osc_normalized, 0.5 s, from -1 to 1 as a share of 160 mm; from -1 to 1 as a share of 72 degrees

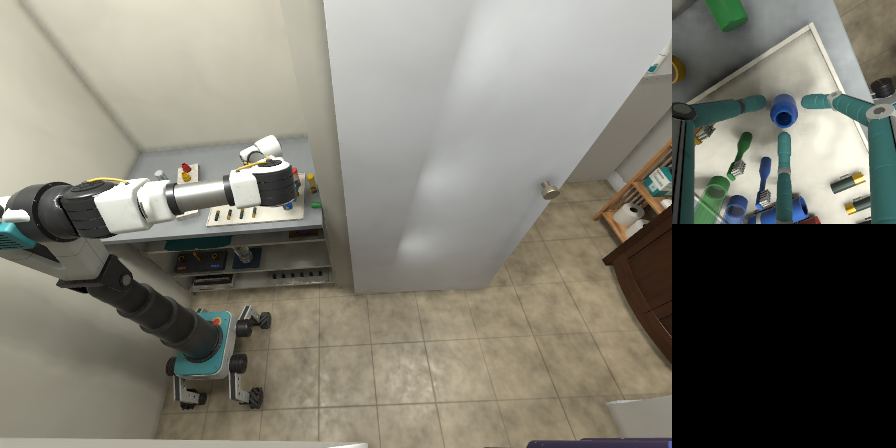R 424 -495 38, 0 0 -100, -50 87 0, 43, tips 0 -28 200, 24 14 200, -24 14 199. Base. Camera -407 -776 998, 59 7 -81, -2 -100 -9

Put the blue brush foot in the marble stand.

[0.003, 0.001, -0.003, 0.000, 0.000, 0.000, 0.59, 0.000, 0.039, 0.000, -0.032, -0.019, 0.000, 0.023, -0.018, 0.001, 0.000, 0.000, 0.000]
